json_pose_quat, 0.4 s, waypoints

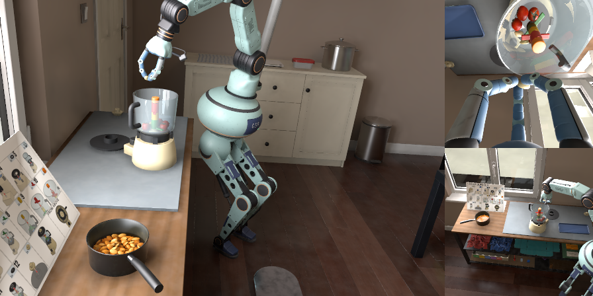R -103 -606 338, -27 -20 -94, 13 -98 17, 9, tips 0 -10 144, 12 6 144, -12 5 145. Base. Camera 931 -1665 694, -50 77 -39, 82 57 9
{"arm": {"position": [-0.103, -0.606, 0.338], "rotation": [0.095, 0.984, 0.050, -0.144], "gripper": 0.009, "thumb": [0.000, -0.010, 0.144], "index": [0.012, 0.006, 0.144], "middle": [-0.012, 0.005, 0.145]}, "base": [0.000, 0.000, 0.000]}

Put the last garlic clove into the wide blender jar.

{"arm": {"position": [-0.078, -0.641, 0.286], "rotation": [0.131, 0.971, 0.105, -0.172], "gripper": 0.000, "thumb": [0.001, -0.010, 0.143], "index": [0.002, 0.005, 0.140], "middle": [-0.002, 0.004, 0.141]}}
